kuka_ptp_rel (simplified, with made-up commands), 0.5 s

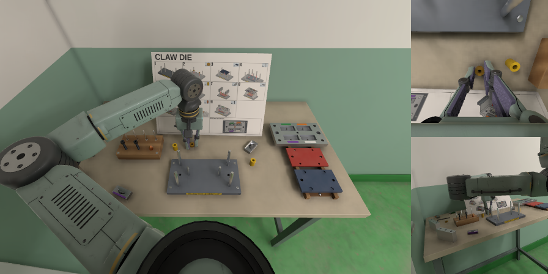R joints -65 92 86 116 87 92 129, 662 52 22, 0 0 -100, 0 100 0, 18. Torso joints 618. Base. Head 0 49. Camera 234 0 545, 66 0 -76, 0 -100 0

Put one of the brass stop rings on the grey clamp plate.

PTP_REL {A1 -2.69, A2 5.21, A3 -8.99, A4 2.82, A5 -9.14, A6 4.98, A7 -1.68}
GRIP(12.1)
